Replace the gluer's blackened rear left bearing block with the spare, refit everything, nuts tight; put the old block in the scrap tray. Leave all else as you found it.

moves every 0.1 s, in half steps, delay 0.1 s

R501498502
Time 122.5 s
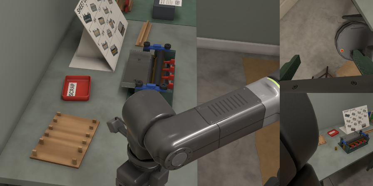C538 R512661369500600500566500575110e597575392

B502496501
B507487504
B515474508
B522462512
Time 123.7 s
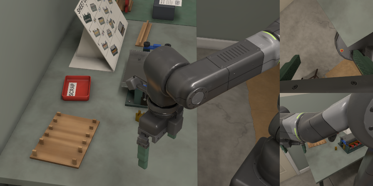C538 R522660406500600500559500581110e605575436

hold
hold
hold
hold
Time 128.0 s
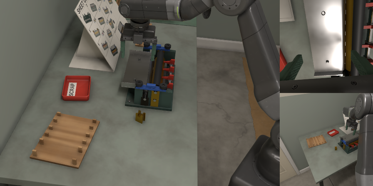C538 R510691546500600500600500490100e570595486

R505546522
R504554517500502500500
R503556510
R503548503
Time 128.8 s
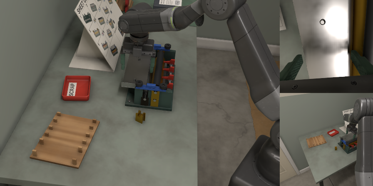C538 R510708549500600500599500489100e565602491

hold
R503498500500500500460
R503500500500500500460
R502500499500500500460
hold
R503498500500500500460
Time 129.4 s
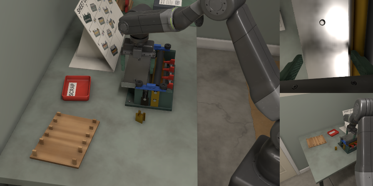C538 R510708549500600500599500489090e565602491

R503498500500500500490
R503498500500500500490
R503498500500500500490
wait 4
R502480499
R502460499
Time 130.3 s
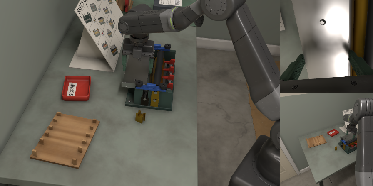C538 R510707549501600500599499489089e565602491

R503432500
R502414496500496500500
R502408468500474500500
R501418435500452500500
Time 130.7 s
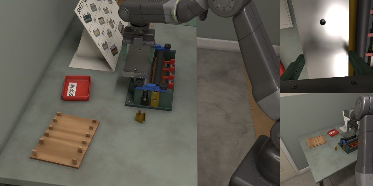C538 R510691547500600500600500496089e570596486

R499448403500444500500
R500480385498446501500
R498502376498448501500
R499510375500452500500
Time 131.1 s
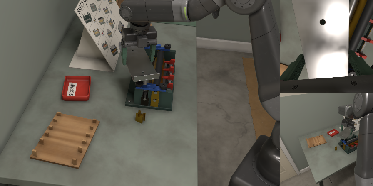C538 R509685524500600500593500536089e577587473

R501518376499454498500
R500522379499456498500
R500526379498456501500
R500530379498456501500
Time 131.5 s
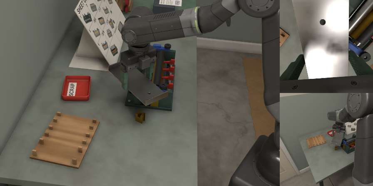C538 R509690498500600500576500565089e580583461

R500534379498456501500
R500540382500456500500
R501548386500454500500
R500558392499450498500
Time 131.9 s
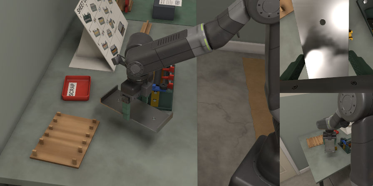C538 R509699472500600501550499586089e579583451

R500572405497448500500
R500582420498450501500
R501578450498460501500
R502566478500474500500
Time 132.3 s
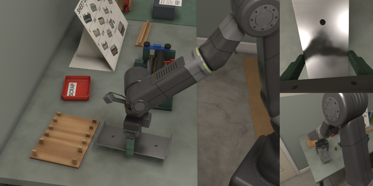C538 R509716456500600500517500599089e570588444

R501546494500486500500
R502528499
R503510500
hold
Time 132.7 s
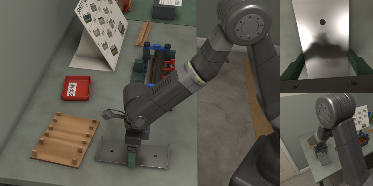C538 R509723455500600500511500599089e565591443

hold
R503500500500500500513
hold
hold
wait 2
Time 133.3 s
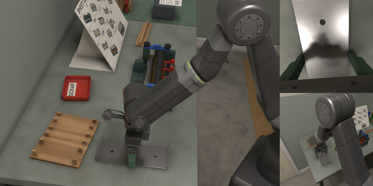C538 R509723455500600500511500599102e565591443

hold
hold
hold
R503478500
R503456503500506500460
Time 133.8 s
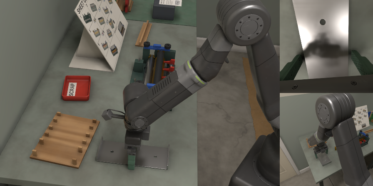C538 R509722455500600500511500599102e566591443

R504440517500538500460
R504438533500574500460
R504442550500596500500
R504452563500602500460
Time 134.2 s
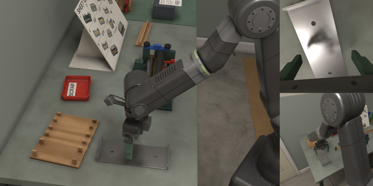C538 R509710459500600500546500589083e574586447

R506458572500604500460
R506460575500604500468
R507460576500604500500
R507462579500604500500
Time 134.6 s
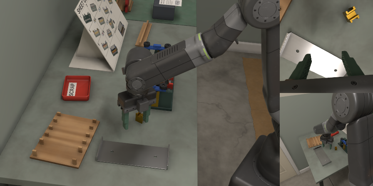C538 R509702475500600499595500532046e578584454

R507464582500604500500
R507464582502602499500
R507466579502602499500
R507468576503604500500
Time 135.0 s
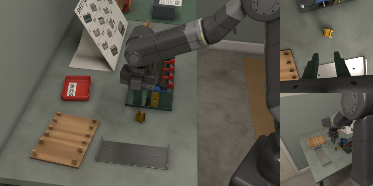C538 R510694492501600499591499458030e580583460

R507472576501604502500
R508476573500604500500
R507484569500604500500
R505492560500600500500
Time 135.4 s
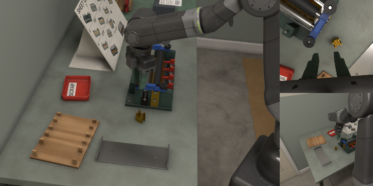C538 R511689507500600499536499407030e580584466

R505504542500580500500
R503512523502558499500
R503510510502530499500
R503502503501510502500
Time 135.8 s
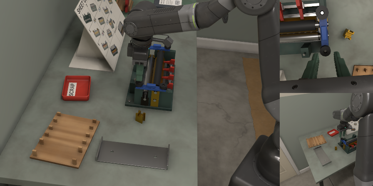C538 R511690515501600500483500402030e578586469

hold
hold
R503512497
R504526499500498500500
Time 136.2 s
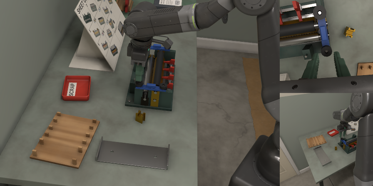C538 R511691515500600500482500402030e578586469

R504530499
R503524500
R503520500
R503518500
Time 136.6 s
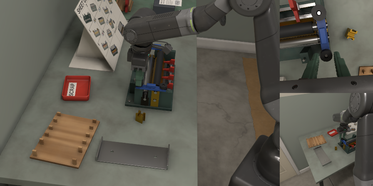C538 R511696515500600500483500402030e575587470

R503512500
R503504500500500500500
hold
hold
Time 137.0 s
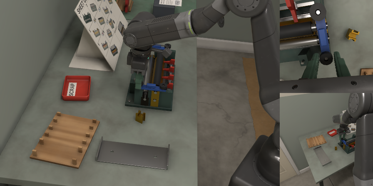C538 R512698515500600500483500402030e575588471

R503498500500500500484
hold
hold
R502498499
hold
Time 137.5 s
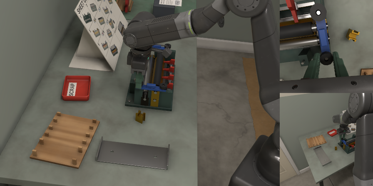C538 R512698515500600500483500402026e575588470

hold
R502498499500450500500
R502498499500400500500
R502498499500378500500
R502498499500376500500
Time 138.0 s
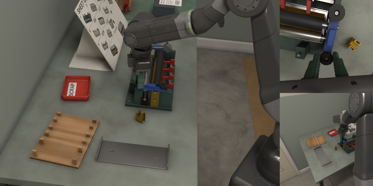C538 R512698515500600500538500408026e575588470

R502498499500376500500
R502498499500376500500
R503498497500376500500
R503498497500376500500
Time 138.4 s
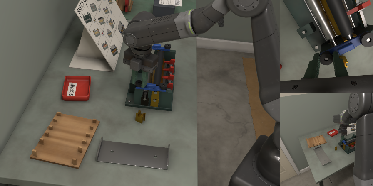C538 R511698515500600500596500473026e575588471

R503498497500376500500
R503498497500378500500
R503498497500378500500
R505498496500376500500
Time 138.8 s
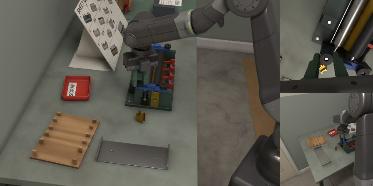C538 R511698515500600500582500558026e575588471

R505498496500376500500
R505498496499376498500
R506498498499376498500
R506498498500376500500
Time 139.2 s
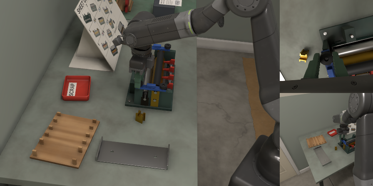C538 R511698515500600500494500600026e575588470

R504498499502376499500
R504498499502376499500
R504498499500376500500
R504498499500378500500
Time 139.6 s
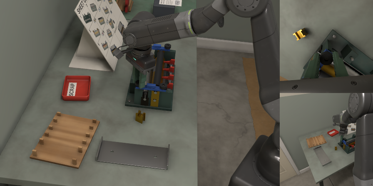C538 R511698515500600500425500566026e575588470

R504498499500378500500
R504498499500378500500
R503498500500378500500
R503498500500378500500
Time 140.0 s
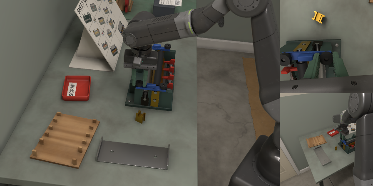C538 R511698515500600500404500472026e575588470

R503498500500378500500
R503498500500386500510
R503498500500426500504
R503498500500480500500
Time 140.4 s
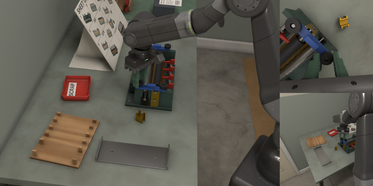C538 R512698515500600500440500420026e575588470

R503498500500546500500
R503498500500596500500
R503498500500618500500
R503500500500622500500
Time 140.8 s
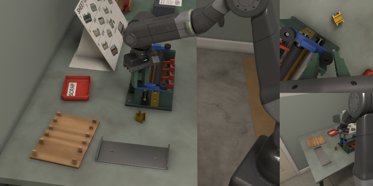C538 R512698515500600500407500464030e575588470

R503500500500622500500
R503500500500622500500
R503498500500622500500
R503498500500622500500
